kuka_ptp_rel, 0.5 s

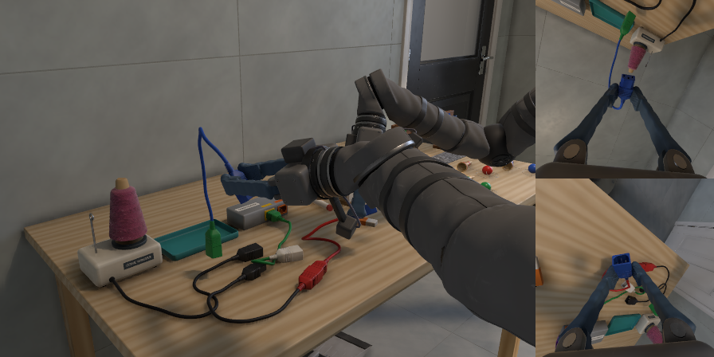R joints 33 22 -33 104 102 -122 74, 495 -57 857, 0 48 -88, -27 84 46, 25. L joints 45 61 -66 125 7 -53 103, 614 208 993, 93 -27 -25, 22 96 -19, 23. Camera 291 784 1218, 41 -85 -32, -90 -43 -2

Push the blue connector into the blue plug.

R: PTP_REL {A1 7.96, A2 -0.51, A3 -0.20, A4 -20.37, A5 18.97, A6 -4.78, A7 -0.11}
R: GRIP(0.0)
L: PTP_REL {A1 -7.61, A2 -3.99, A3 0.38, A4 3.69, A5 -27.47, A6 0.27, A7 1.85}
L: GRIP(0.0)
